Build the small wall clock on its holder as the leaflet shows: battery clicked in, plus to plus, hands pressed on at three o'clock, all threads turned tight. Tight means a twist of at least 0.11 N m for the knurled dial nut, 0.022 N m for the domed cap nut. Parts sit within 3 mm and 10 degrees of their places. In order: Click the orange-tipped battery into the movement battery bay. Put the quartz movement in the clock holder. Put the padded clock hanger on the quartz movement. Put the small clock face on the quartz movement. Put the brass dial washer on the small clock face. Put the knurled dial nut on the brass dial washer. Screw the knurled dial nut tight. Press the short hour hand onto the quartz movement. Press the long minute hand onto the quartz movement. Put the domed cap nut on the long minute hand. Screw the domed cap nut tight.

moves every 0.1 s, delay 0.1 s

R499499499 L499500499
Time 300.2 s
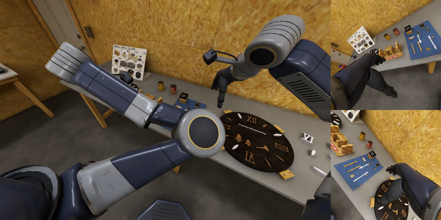C544 R552566338500600500514500599096t515488623i521606624m504606625r487607622l472604602e613548280 L460576336500600500486500401096t515512623i521394624m504394625r487393622l472396602e517551283

L499499499
L498497501502499499500
L496493504504497498500e497503506
L494489507506496498500e496506509
L493485510508495497500e495509512
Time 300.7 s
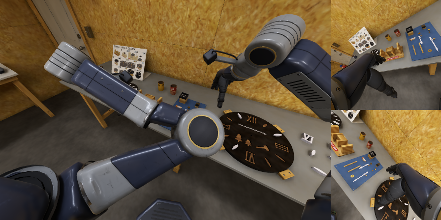C544 R552566338500600500514500599096t515488623i521606624m504606625r487607622l472604602e613548280 L459575338502600503488503401096t515512623i521394624m504394625r487393622l472396602e517551284

L492480512510493496500e491511516
L491476513512493495500e491512517
L491471514515493495500e488512518
L491467514516493495500e485515521
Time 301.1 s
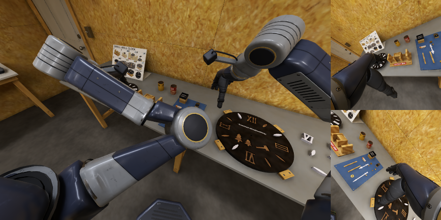C544 R552566338500600500514500599096t515488623i521606624m504606625r487607622l472604602e613548280 L456566344506598518498518402096t515512623i521394624m504394625r487393622l472396602e514555290

L491464513517494495500e483518524
L494462512518495495500e480520523
L497460510518497495500e475521525
L502461507518500496500e471523525
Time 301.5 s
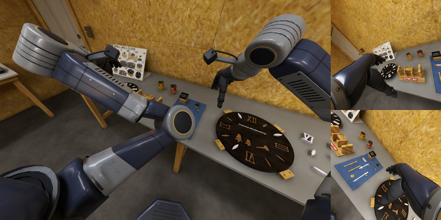C544 R552566338500600500514500599096t515488623i521606624m504606625r487607622l472604602e613548280 L453550351510590543509542410096t515512623i521394624m504394625r487393622l472396602e506562300

L507464504517503497500e470524523
L513469501514505498500e465524522
L519476499511508499500e462525520
L524486498508511501500e459526517
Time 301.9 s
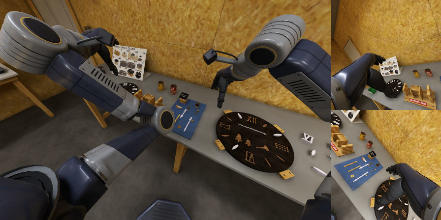C544 R552566338500600500514500599096t515488623i521606624m504606625r487607622l472604602e613548280 L457534354514577563509562422096t515512623i521394624m504394625r487393622l472396602e492572310

L527496496504512501500e457526514
L521504495500510500500e453524512
L507504492500506499500e447518510
L504497488502505499500e444510509
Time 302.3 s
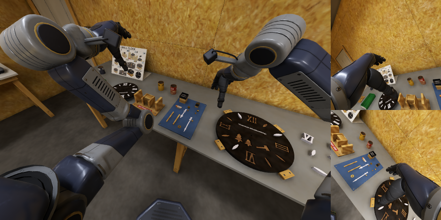C544 R552566338500600500514500599096t515488623i521606624m504606625r487607622l472604602e613548280 L468531353522573565496567426096t515512623i521394624m504394625r487393622l472396602e473582317

L516493483504508502500e444504507
L528500481502512506500e446499503
L531512481497513509500e447495499
L522519486494510510500e447493496
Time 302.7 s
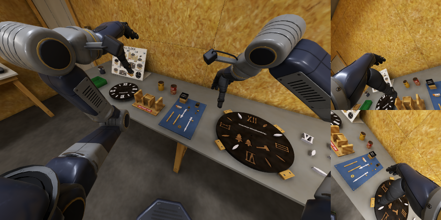C544 R552566338500600500514500599096t515488623i521606624m504606625r487607622l472604602e613548280 L475531347526572564484569429096t515512623i521394624m504394625r487393622l472396602e449584319

L509520493493505510500e444487492
L499521497492502509500e446485488
L493525498490500509500e448484484
L490529499488498508500e453483481
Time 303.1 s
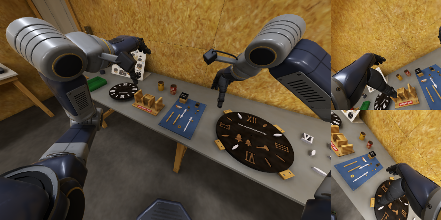C544 R552566338500600500514500599096t515488623i521606624m504606625r487607622l472604602e613548280 L480541344519582553468557424096t515512623i521394624m504394625r487393622l472396602e426579316

L486531499486496507500e457484479
L483532498485495506500e460485477
L482532496485494504500e465486476
L481531495485493503500e472488478
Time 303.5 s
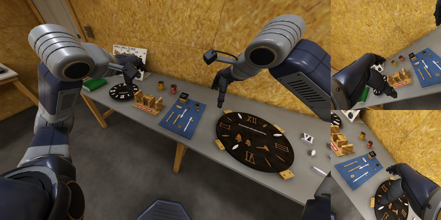C544 R552566338500600500514500599096t515488623i521606624m504606625r487607622l472604602e613548280 L474555343507593536467536413096t515512623i521394624m504394625r487393622l472396602e406571307

L480529494485493502500e475487477
L481526493487493501500e477489477
L483521493489493501500e483492482
L485518493490494500500e488494485
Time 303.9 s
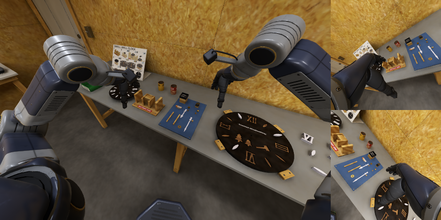C544 R552566338500600500514500599096t515488623i521606624m504606625r487607622l472604602e613548280 L466569340501599515477514404096t515512623i521394624m504394625r487393622l472396602e395566297

L488514494492494500500e489494487
L491510495494495500500e492493490
L494506496496497500500e496495494
L497503497498499500500e498499497
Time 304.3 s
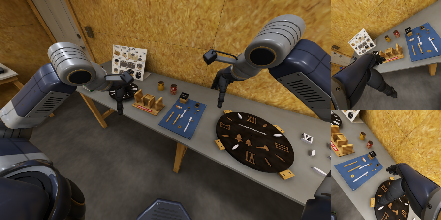C544 R552566338500600500514500599096t515488623i521606624m504606625r487607622l472604602e613548280 L460576337500600502485502401096t515512623i521394624m504394625r487393622l472396602e390563291

hold
hold
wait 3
L501498498
hold
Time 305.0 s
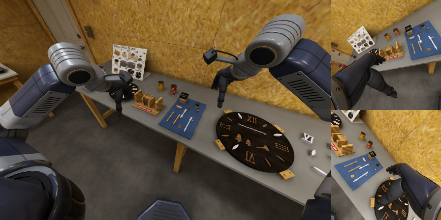C544 R552566338500600500514500599096t515488623i521606624m504606625r487607622l472604602e613548280 L459576337501600500486500401096t515512623i521394624m504394625r487393622l472396602e389563290

hold
hold
Re499505503
Re496513508
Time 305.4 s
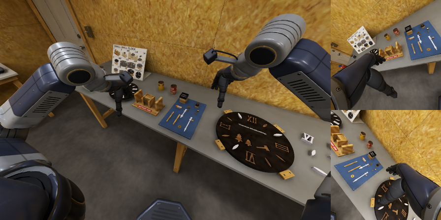C544 R552566338500600500514500599096t515488623i521606624m504606625r487607622l472604602e613548280 L460576337500600500486500401096t515512623i521394624m504394625r487393622l472396602e389562290

Re493519512
hold
hold
hold
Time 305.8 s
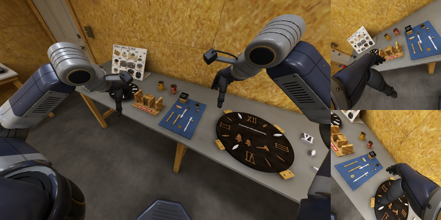C544 R552566338500600500514500599096t515488623i521606624m504606625r487607622l472604602e611553283 L460576337500600500486500401096t515512623i521394624m504394625r487393622l472396602e389562290

hold
Re499504502 B502503498
B506508495
L499500500 B512516491
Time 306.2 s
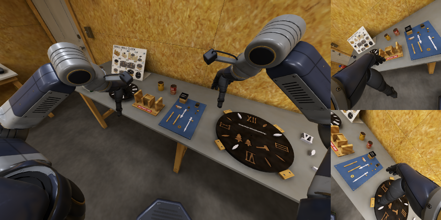C544 R552566338500600500514500599096t515488623i521606624m504606625r487607622l472604602e611554284 L459576337500600500486500401096t515512623i521394624m504394625r487393622l472396602e389563290

B517523487
B522529483
B527534480
B532540477
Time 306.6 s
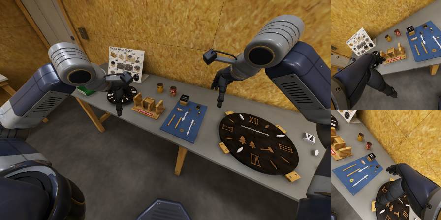C544 R552566339500600500514500599096t515488623i521606624m504606625r487607622l472604602e612554284 L459576337500600500486500401096t515512623i521394624m504394625r487393622l472396602e390563288

B535544474
B537548471
B540551469
B542553468
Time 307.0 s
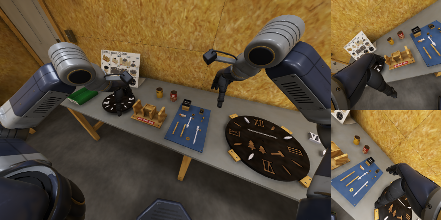C544 R552566339500600500514500599096t515488623i521606624m504606625r487607622l472604602e612554283 L459576337500600500486500401096t515512623i521394624m504394625r487393622l472396602e391563286

R499500499 B543554468
B543554468
B542553468
B541552469
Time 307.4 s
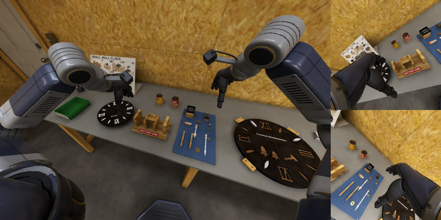C544 R552566338500600500514500599096t515488623i521606624m504606625r487607622l472604602e613554283 L460576337501600500486500401096t515512623i521394624m504394625r487393622l472396602e392563286

B539550470
B537546472
B533542475
B529537478
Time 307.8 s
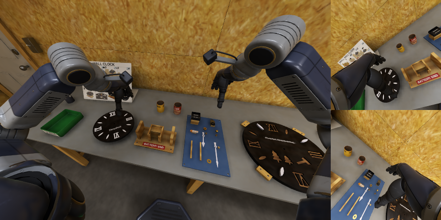C544 R552566338500600500514500599096t515488623i521606624m504606625r487607622l472604602e613554283 L460576336501600500486500401096t515512623i521394624m504394625r487393622l472396602e391563286

B525532481
B520526485
B515520489
B509513492
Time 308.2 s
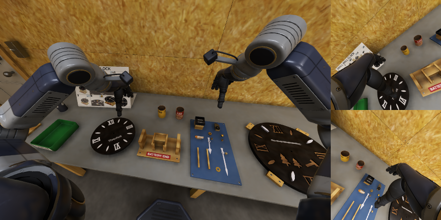C545 R553566338500600500514500599096t515488623i521606624m504606625r487607622l472604602e612554283 L460576336501600500486500401096t515512623i521394624m504394625r487393622l472396602e391562288

B504506496
hold
hold
hold
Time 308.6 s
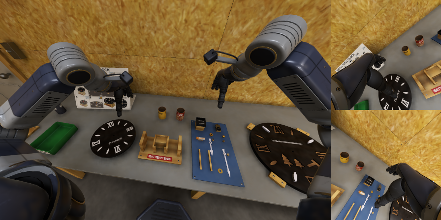C544 R553566338500600500514500599096t515488623i521606624m504606625r487607622l472604602e611554284 L460576336500600500486500401096t515512623i521394624m504394625r487393622l472396602e390562290

hold
hold
hold
hold
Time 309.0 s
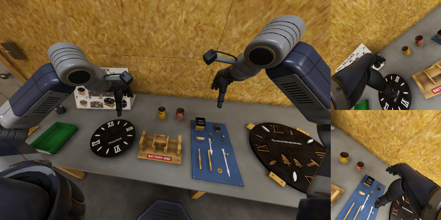C544 R552566338500600500514500599096t515488623i521606624m504606625r487607622l472604602e611554284 L460576337501600500486500401096t515512623i521394624m504394625r487393622l472396602e389563290

hold
R501498498 L501498498
R500492499e500493500 L500492499e501493501
R500484499e499485501 L500484499e501485501
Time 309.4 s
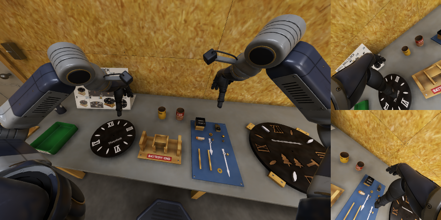C544 R552566338500600500514500599096t515488623i521606624m504606625r487607622l472604602e611554284 L460576336500600500486500401096t515512623i521394624m504394625r487393622l472396602e389563290

R500479499e500481501 L500480499e500480501
R500481498e500481500 L500481498e500481500
R500488498e500487500 L500487498e500487500
hold
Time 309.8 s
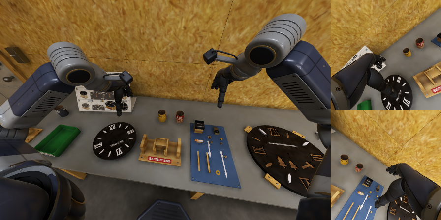C544 R552566338500600500514500599096t515488623i521606624m504606625r487607622l472604602e611555284 L459576336500600500486500401096t515512623i521394624m504394625r487393622l472396602e389563290

hold
hold
hold
hold
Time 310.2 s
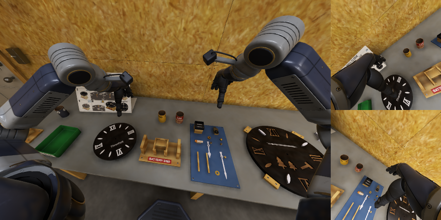C544 R552566338500600500514500599096t515488623i521606624m504606625r487607622l472604602e611554284 L459576336500600500486500401096t515512623i521394624m504394625r487393622l472396602e389563289

hold
Li499500500m500513500r500505501
Li497500500m500539491r500528499l501515506
Li495500500m501557468r501560478l505546502
Li495500500m502548453r502560452l507564478
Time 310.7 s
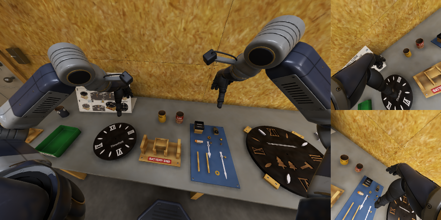C544 R552566338500600500514500599096t515488623i521606624m504606625r487607622l472604602e611554284 L459576336500600500486500401096t515512623i520394624m504409625r488401623l472398604e389563290

Lm502524459r504536447l506549454
Lm501506478l503521458
Ll500501477
Ll500498494
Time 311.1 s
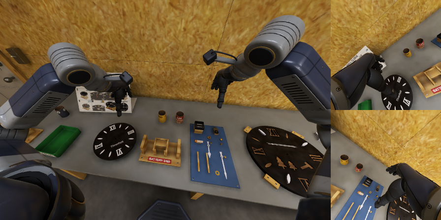C544 R552566338500600500514500599096t515488623i521606624m504606625r487607622l472604602e611554284 L459576336500600500486500401072t515512623i515395624m506456576r490460569l479463567e389563290

Lr500500499l500499497
Ri499500500m500490500r500497501 Ll501500498
Ri497500500m500466493r500476499l501488505
Ri495500500m501445471r501442481l504457504
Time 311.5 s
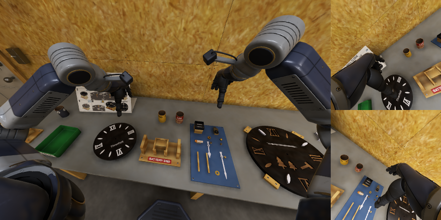C544 R552566338500600500514500599096t515488623i521606624m504601625r487605622l472604602e611554284 L459576336500600500486500401072t515512623i515395624m506456575r490460566l478461560e389563290

Ri495500500m502450457r502439455l507437481
Rm502471461r503460449l506449456
Rm501491479l503476456
Rm501498492l501498474
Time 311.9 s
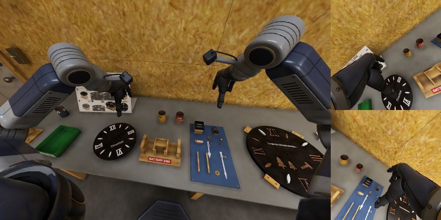C544 R552566338500600500514500599072t515488623i515605624m506544582r490540576l479538576e611554284 L459576336500600500486500401072t515512623i515395624m506456575r490460566l479461560e389563290

Rm500500494l500500494
Rr500501496l500501497
Rr500500498l500500498
Rr500500498
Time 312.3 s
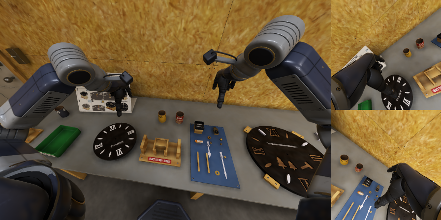C544 R552566338500600500514500599072t515488623i515605624m506544575r490540568l478539561e611554284 L459576336500600500486500401072t515512623i515395624m506456575r490460566l479461560e389563290

Rr500500499
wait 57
R500505499500503500500t500508502i500486502e501499499
R500511499500507500500t500512502i500483502e503497497
R501517498500511500500t500511501e502494497
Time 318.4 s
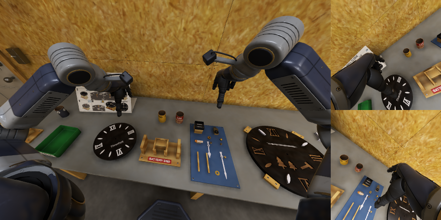C544 R552567338500600500515500599069t515489623i515603624m506544574r490540566l479539560e611554284 L459576336500600500486500401072t515512623i515395624m506456575r490460566l479461560e389563290

R501522498500514500500t500511500i500496500e502489496
R500525498501516500500t500501500i500498500e500483496
R500527498500517500500t500512501i501486500m500500498r500501498l500501498e498482498
R501528498500517500500t500501500i500501500m500499500r500501500l501500500e495486502
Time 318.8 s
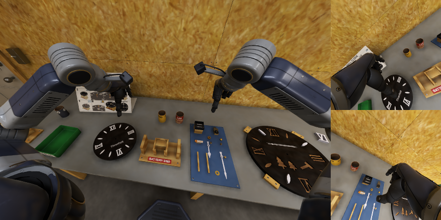C544 R552577338500600500535500594049t515502625i515589626m506544574r490540566l479539560e612549282 L459576336500600500486500401072t515512623i515395624m506456575r490460566l479461560e389563290

R501528499500518500500t500513500i500490500m500500499r500500499l500500499e493488505
R500528499500518500500t500498499i499507499m500500501r500500501l500500501e490496510
R500528498500517500500e488496511
R500528498500517500500e487494511
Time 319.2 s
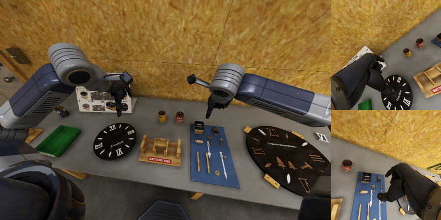C544 R553590338500600500559500581037t515511625i515581626m506543573r490540565l479539559e609544284 L459576337500600500486500401072t515512623i515395624m506456575r490460566l479461560e389563290

R501528498500518500500i500503500e487499512
R501528498500518500500e485500513
R501528499500517500500e485502513
R501527499501517500500e485504513
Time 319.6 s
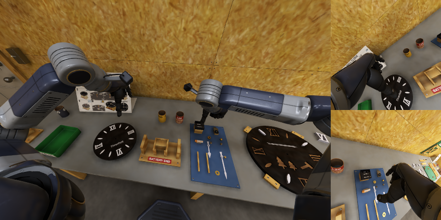C544 R553602338500600499578500562046t515505625i515589625m506544574r490540566l478539560e603543289 L459576336500600500486500401072t515512623i515395624m506456575r490460566l479461560e389563290

R500528498500518500500e484503513
R500528498500518500500e483508514
R501528498500517500500e486516513
R501528498500517500500e489519511
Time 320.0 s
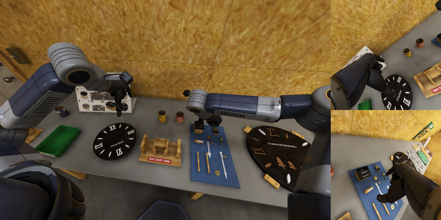C544 R553615338500600500592500539046t515505625i515589625m506544574r490540566l478539560e596545295 L459576336500600500486500401072t515512623i515395624m506456575r490460566l479461560e389562290

R501528498500517500500
R501528499500517500500
R501527499500517500500
R501525498500516500500
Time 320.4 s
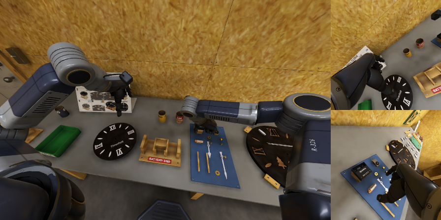C544 R553628337500600500599500514046t515505625i515589625m506544574r490540566l478539560e592555299 L459576336500600500486500401072t515512623i515395624m506456575r490460566l479461560e389562290

R501523498500514500500
R501521498501511500500e492513504
R501519498501509500500
R500516499500506500500
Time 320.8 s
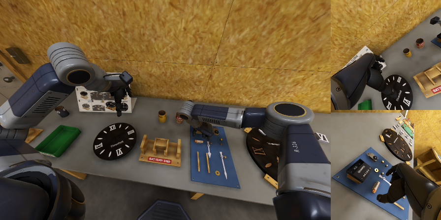C544 R553638337500600500600500492046t515505625i515589625m506544574r490540566l478539560e588562301 L459576336500600500486500401072t515512623i515395624m506456575r490460566l479461560e389562290

R500513499
R501508499
R501502499
hold
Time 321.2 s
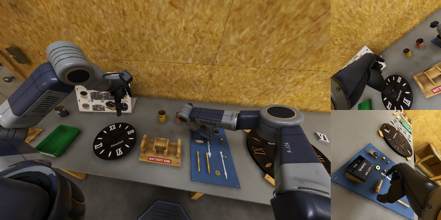C544 R553644337500600500599500487046t515505625i515589625m506544574r490540566l478539560e586566302 L459576336501600500486500401072t515512623i515395624m506456575r490460566l479461560e389562290

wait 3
R501499498
hold
R501499498500501500500
hold
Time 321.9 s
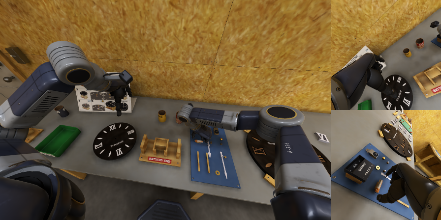C544 R554644337500600500599500487046t515505625i515589625m506544574r490540566l478539560e587566302 L459576336501600500486500401072t515512623i515395624m506456575r490460566l479461560e389562290

R500499499
hold
hold
hold
R500506499
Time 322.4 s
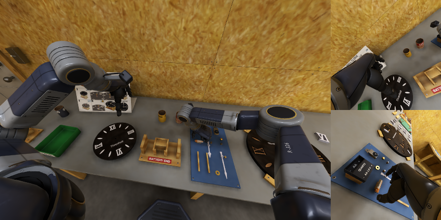C544 R553643337500600500599500486046t515505625i515589625m506544574r490540566l478539560e587566302 L459576336501600500486500401072t515512623i515395624m506456575r490460566l479461560e389562290

R499513499
R499515499
R500514500501500500500
R500512499
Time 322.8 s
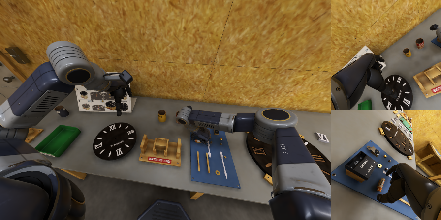C544 R553649337500600500599500486046t515505625i515589625m506544574r490540566l478539560e585569302 L459576336501600500486500401072t515512623i515395624m506456575r490460566l479461560e389562290

R501508498
hold
hold
hold
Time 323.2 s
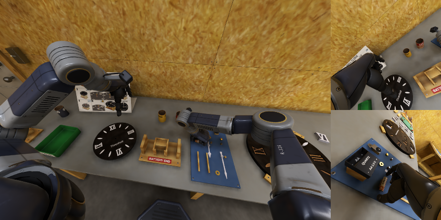C544 R553652337500600500599500486046t515505625i515589625m506544574r490540566l478539560e585571302 L459576336501600500486500401072t515512623i515395624m506456575r490460566l479461560e389562290

Rt500504500i500495500
hold
Rt500504500i500495500
Rt500504500i500495500
R500500499i500495500
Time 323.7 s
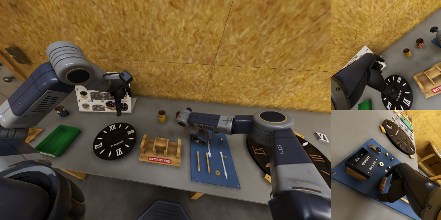C544 R553652337500600500599500486040t515509625i515583625m506544574r490540566l478539560e585571302 L459576336501600500486500401072t515512623i515395624m506456575r490460566l479461560e389562290

Rt500504500i500495500
Rt500503500i500495500
Rt500503500i500495500
Rt500504500i500495500
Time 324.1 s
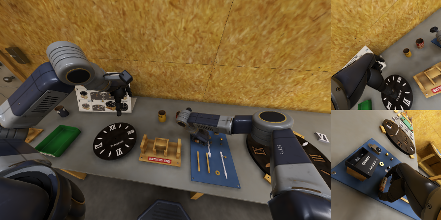C544 R553652337500600500599500486033t515513625i515577625m506544574r490540566l478539560e585571302 L459576336501600500486500401072t515512623i515395624m506456575r490460566l479461560e389562290

Rt500500499i500499500
Rt500506499i500494499m500500499r500500499l500500499
Rt500511499i501489498m500500497r500500497l501500497
Rt501515499i502486498
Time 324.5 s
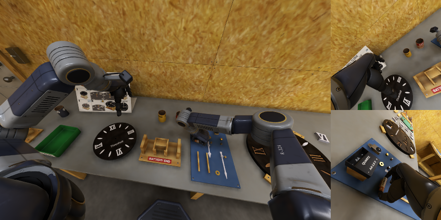C544 R553652337500600500599500486031t515514624i515576625m506544574r490540566l478539559e585571302 L459576336501600500486500401072t515512623i515395624m506456575r490460566l479461560e389562290

Rm500500497r500500497
Rt501516498i502485497m500500497r500500497l501500498
Rt501515498m500500497l500500498
Rm500500497r500500497l500500498
